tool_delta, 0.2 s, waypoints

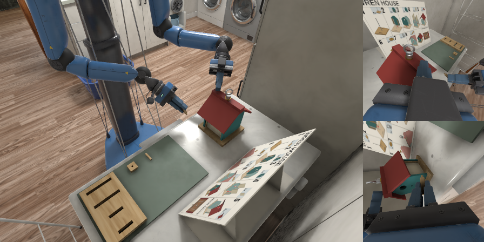R 18 660 683, 78 52 -35, -56 83 -2, 11. L 159 552 696, -17 35 -92, -98 1 19, 0. Base. Camera 1605, 1 74 68, 100 -2 0

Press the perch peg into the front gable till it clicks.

R471491522506496472490 L489500505500496498500 B500500500
